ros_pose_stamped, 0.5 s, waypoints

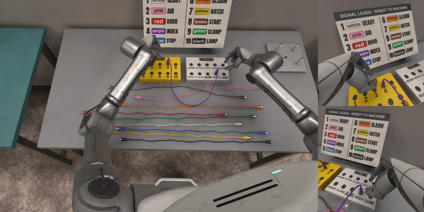R 726 -204 128, 0 47 -88, 100 -2 0, 10, tips 16 32 134, 17 69 136, 7 47 80, -11 43 71. L 778 123 140, 0 -45 -89, -100 1 -1, 10, tips 16 -32 134, 16 -69 136, 7 -47 80, -11 -43 71. Base. Camera 107 113 1040, 40 1 -92, 2 -100 0
right_pose: {position: {x: 0.7256, y: -0.2038, z: 0.1279}, orientation: {x: -0.692, y: -0.680, z: -0.172, w: 0.172}}
right_gripper: {position: 0.0096}
right_thumb: {thumb_x: 0.0155, thumb_y: 0.0321, thumb_z: 0.1341}
right_index: {index_x: 0.0166, index_y: 0.0693, index_z: 0.1355}
right_middle: {middle_x: 0.0072, middle_y: 0.0466, middle_z: 0.0795}
right_ring: {ring_x: -0.0105, ring_y: 0.0431, ring_z: 0.0711}
left_pose: {position: {x: 0.7782, y: 0.1230, z: 0.1398}, orientation: {x: 0.683, y: -0.693, z: 0.165, w: 0.162}}
left_gripper: {position: 0.0098}
left_thumb: {thumb_x: 0.0155, thumb_y: -0.0321, thumb_z: 0.1343}
left_index: {index_x: 0.0163, index_y: -0.0691, index_z: 0.1356}
left_middle: {middle_x: 0.0066, middle_y: -0.0470, middle_z: 0.0803}
left_ring: {ring_x: -0.0110, ring_y: -0.0433, ring_z: 0.0709}
base: {forward: 0.0000, left: 0.0000, turn_left: 0.000}

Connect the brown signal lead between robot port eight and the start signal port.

right_pose: {position: {x: 0.6935, y: -0.2382, z: 0.1599}, orientation: {x: -0.726, y: -0.684, z: -0.039, w: 0.053}}
right_gripper: {position: 0.0093}
right_thumb: {thumb_x: 0.0156, thumb_y: 0.0318, thumb_z: 0.1344}
right_index: {index_x: 0.0162, index_y: 0.0691, index_z: 0.1354}
right_middle: {middle_x: 0.0071, middle_y: 0.0467, middle_z: 0.0797}
right_ring: {ring_x: -0.0106, ring_y: 0.0438, ring_z: 0.0706}
left_pose: {position: {x: 0.7377, y: 0.2081, z: 0.1589}, orientation: {x: 0.684, y: -0.728, z: 0.039, w: 0.027}}
left_gripper: {position: 0.0100}
left_thumb: {thumb_x: 0.0157, thumb_y: -0.0322, thumb_z: 0.1343}
left_index: {index_x: 0.0169, index_y: -0.0690, index_z: 0.1352}
left_middle: {middle_x: 0.0066, middle_y: -0.0471, middle_z: 0.0805}
left_ring: {ring_x: -0.0110, ring_y: -0.0437, ring_z: 0.0701}
